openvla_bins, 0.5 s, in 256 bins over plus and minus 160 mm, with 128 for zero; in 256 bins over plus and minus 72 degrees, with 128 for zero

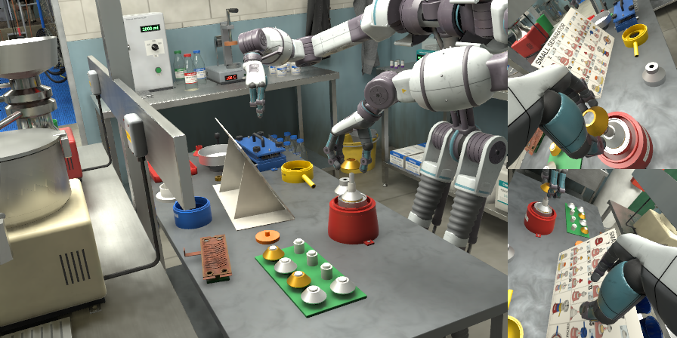R 23 -206 1806, 9 94 34, -11 35 -93, 26, tips 22 26 153, 22 90 155, 9 54 92. L 274 -15 1456, 9 94 33, 75 16 -65, 55, tips 21 -20 153, 34 -96 155, 9 -95 154. Base. Camera 716, -9 -94 -34

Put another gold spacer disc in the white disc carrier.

128 128 128 128 128 128 57 128 128 128 128 128 128 128 128 128 132 164 141 128 128 128 85 129 128 128 128 128 128 128 128 128 128 128 128
